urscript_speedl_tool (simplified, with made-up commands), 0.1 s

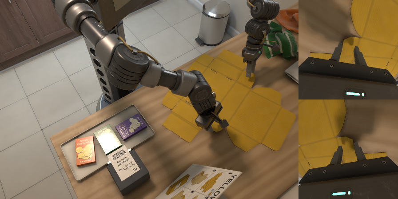R 221 919 475, 35 94 2, -60 24 -77, 37. L 427 920 744, 6 94 -34, -59 -24 -77, 37. Base. Camera 1825, -4 83 55, 100 5 0

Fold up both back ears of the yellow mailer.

right: speedl(in_tool([0.010, -0.086, -0.049, 0.52, 0.06, 0.16]), a=5)
right: rq_move(172)
left: speedl(in_tool([0.014, 0.087, -0.051, -0.54, 0.03, -0.10]), a=5)
left: rq_move(172)
set_base([0.000, 0.000, 0.00])
